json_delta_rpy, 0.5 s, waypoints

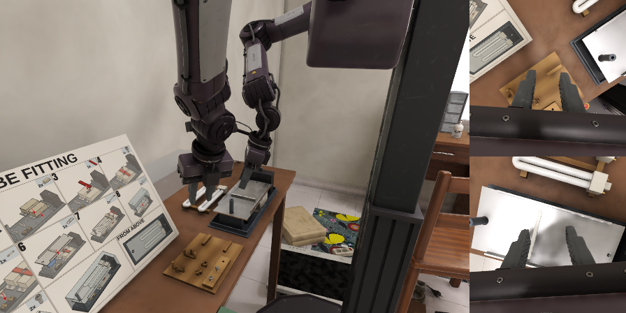R 292 38 100, 30 10 -95, 35 -94 2, 46. L 317 249 145, 28 -20 -94, -63 -78 -2, 30. Base. Camera 24 727 454, 37 -86 -35, -91 -40 2

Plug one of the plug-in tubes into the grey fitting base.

{"right": {"position": {"x": 51.7, "y": -40.4, "z": 1.0}, "rotation": {"roll": 1.9, "pitch": 1.5, "yaw": 33.6}}, "left": {"position": {"x": -20.9, "y": -52.9, "z": -13.5}, "rotation": {"roll": -0.7, "pitch": 1.6, "yaw": -32.1}}, "base": {"forward": -0.1, "left": -0.1, "turn_left": 0.0}}
